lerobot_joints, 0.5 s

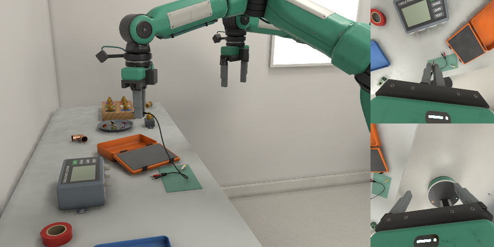R joints 99 3 -86 80 98 -96 77, 571 102 236, 0 0 -100, 0 -100 0, 110. L joints 116 -8 111 89 64 74 135, 568 550 213, 1 1 -100, 45 -89 0, 8. Torso joints 581. Camera -86 1134 441, 62 -73 -28, -76 -65 0
{"right_j1.pos": 99.0, "right_j2.pos": 3.2, "right_j3.pos": -85.8, "right_j4.pos": 79.7, "right_j5.pos": 97.9, "right_j6.pos": -96.2, "right_j7.pos": 77.3, "right_grip.pos": 100, "left_j1.pos": 116.2, "left_j2.pos": -8.3, "left_j3.pos": 111.3, "left_j4.pos": 88.6, "left_j5.pos": 63.6, "left_j6.pos": 74.4, "left_j7.pos": 134.9, "left_grip.pos": 7, "t1.pos": 580.7}

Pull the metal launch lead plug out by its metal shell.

{"right_j1.pos": 99.1, "right_j2.pos": 3.2, "right_j3.pos": -85.8, "right_j4.pos": 79.7, "right_j5.pos": 98.0, "right_j6.pos": -96.2, "right_j7.pos": 77.3, "right_grip.pos": 100, "left_j1.pos": 125.3, "left_j2.pos": -11.9, "left_j3.pos": 109.7, "left_j4.pos": 84.0, "left_j5.pos": 54.9, "left_j6.pos": 83.1, "left_j7.pos": 123.1, "left_grip.pos": 0, "t1.pos": 580.1}
